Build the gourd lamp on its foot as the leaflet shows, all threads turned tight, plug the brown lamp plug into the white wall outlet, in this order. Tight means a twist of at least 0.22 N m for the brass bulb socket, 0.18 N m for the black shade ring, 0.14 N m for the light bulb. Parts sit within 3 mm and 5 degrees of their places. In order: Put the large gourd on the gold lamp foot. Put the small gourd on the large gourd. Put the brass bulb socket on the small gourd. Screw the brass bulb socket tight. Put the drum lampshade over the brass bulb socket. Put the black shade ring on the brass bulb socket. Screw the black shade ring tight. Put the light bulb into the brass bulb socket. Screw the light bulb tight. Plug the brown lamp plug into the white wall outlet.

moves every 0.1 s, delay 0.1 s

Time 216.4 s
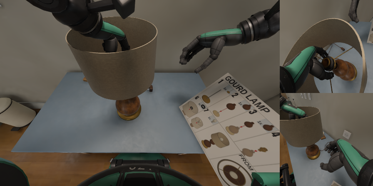C553 R545549319453582467442500582047t515516624i521578625m504578625r487578622l473580610e626529246 L483549318501600499473499404064t515493625i523413625m506414625r490460566l479461559e397488262 E500545

L501499499500446501500
L501499499500446501500e555475514
L501499499500446502500
L500499500500446502500
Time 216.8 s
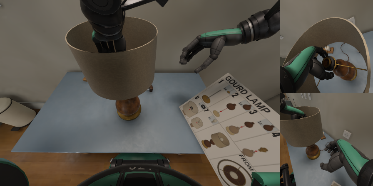C553 R545549319453582467442500582047t515516624i521578625m504578625r487578622l473580610e626529246 L483549318502600499548499412064t515493625i523413625m506414625r490460566l479461559e415480270 E500545

L500500500499446501500e547495513
L500500500499446501500
L500499499500446501500
L501499499500447501500e528507512
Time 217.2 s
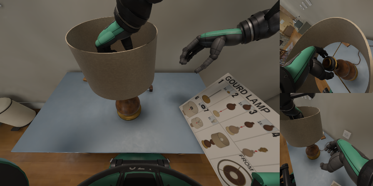C553 R545549319453582467442500582047t515516624i521578625m504578625r487578622l473580610e626529246 L483549318501600500596499472064t515493625i523413625m506414625r490460566l479461559e434477275 E500545

L501500500499450500500
L500500500499457500500e525498499
L499500500499474500500e520492492
hold
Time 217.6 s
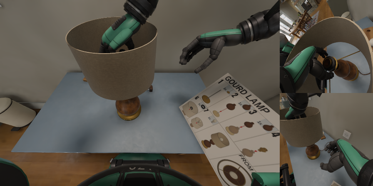C553 R545549319453582467442500582047t515516624i521578625m504578625r487578622l473580610e626529246 L483549318500600500591500541064t515493625i523413625m506414625r490460566l479461559e444479278 E500545

L500499499500499500500
hold
Lt500498500i500503500m500503500
Lt500492500i500505500m500505500
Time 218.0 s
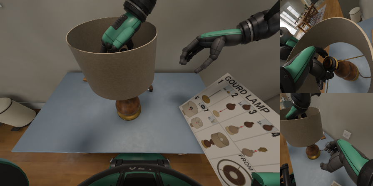C553 R545549319453582467442500582047t515516624i521578625m504578625r487578622l473580610e626529246 L483549318500600500587500549064t515493625i523413625m506414625r490460566l479461559e447477277 E500545

L500500500500501500500t500491500m500505500
Lt500496500i500505500m500505500
L500500500500501500500t500502500i500505500m500505500
L500500500500502500500t500499500i500501500m500501500
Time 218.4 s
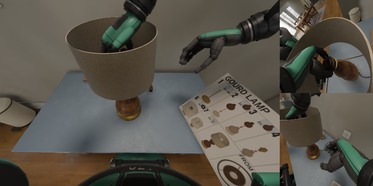C553 R545549319453582467442500582047t515516624i521578625m504578625r487578622l473580610e626529246 L483549318500600500588500548053t515487625i523419625m506419625r490460566l479461559e447477277 E500545

L499500499500508500500t500493499i500502499m500501499r500500498l500500499
L499499500500526500500t500487498i500504499m500504499r500500497l501500497
L499499500500543500500t500486498i500506500m500505499r500500497
L498499499501552500500t501485498i500508500m500507499r500500497l501499497e472496494
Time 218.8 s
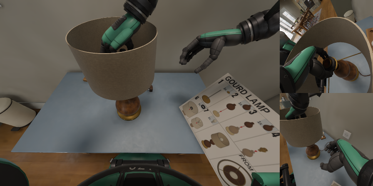C553 R545549319453582467442500582047t515516624i521578625m504578625r487578622l473580610e626529246 L483549318500600500594500533050t515486624i523420625m506422625r490460564l479461558e445477276 E500545

L498499499501554500500i499509499r500500497l501500497
L498500500500554499500i499509499m500508499r500500497l500500498
L499500501500554500500m500507499r500500497l500500498
L499500501500554500500e449513494
